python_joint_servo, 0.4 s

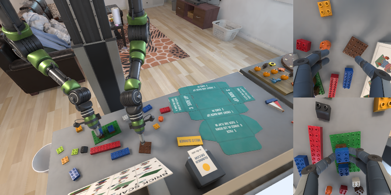R joints -37 -24 89 -32 -32 -129, 290 -102 59, -1 1 -100, -99 -16 0, 26, tips 0 -21 144, 12 22 146, -12 22 146. L joints -25 -12 80 -29 -35 -135, 394 110 62, 0 -1 -100, 100 3 0, 63, tips 0 41 146, 12 -40 146, -12 -40 146. Torso joints 838. Base. Camera 757 78 735, -67 16 -73, 29 95 -6
right.servo_j([-0.643, -0.419, 1.551, -0.567, -0.565, -2.260])
right.gripper.move(0.026)
right.move_thumb(0.000, -0.021, 0.144)
right.move_index(0.012, 0.022, 0.146)
right.move_middle(-0.012, 0.022, 0.146)
left.servo_j([-0.432, -0.202, 1.401, -0.507, -0.615, -2.351])
left.gripper.move(0.063)
left.move_thumb(0.000, 0.041, 0.146)
left.move_index(0.012, -0.040, 0.146)
left.move_middle(-0.012, -0.040, 0.146)
torso.move(0.838)
base.move(0.000, 0.000, 0.000)

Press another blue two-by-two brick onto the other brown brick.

right.servo_j([-0.643, -0.410, 1.533, -0.578, -0.549, -2.272])
right.gripper.move(0.011)
right.move_thumb(0.000, -0.005, 0.139)
right.move_index(0.012, 0.007, 0.142)
right.move_middle(-0.012, 0.007, 0.142)
left.gripper.move(0.064)
left.move_middle(-0.012, -0.039, 0.146)
